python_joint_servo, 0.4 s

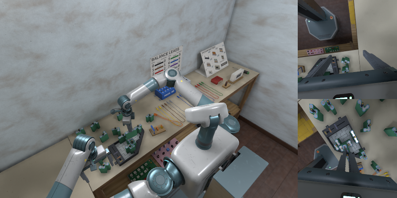R joints 109 0 -101 91 -72 80 36, 526 126 187, 0 0 -100, 79 -62 0, 11. L joints 101 84 -71 136 -67 109 -124, 343 421 256, 0 0 -100, 0 100 0, 128. Torso joints 654. Base. Camera -139 413 1093, 61 -43 -66, -60 -80 -5
right.servo_j([1.894, -0.001, -1.758, 1.592, -1.250, 1.388, 0.629])
right.gripper.move(0.011)
left.servo_j([1.766, 1.469, -1.243, 2.379, -1.165, 1.908, -2.158])
left.gripper.move(0.128)
torso.move(0.654)
base.move(0.000, 0.000, 0.000)

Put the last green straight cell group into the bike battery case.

right.servo_j([1.912, -0.170, -1.719, 1.604, -1.240, 1.361, 0.674])
right.gripper.move(0.000)
left.servo_j([1.766, 1.467, -1.243, 2.380, -1.165, 1.907, -2.155])
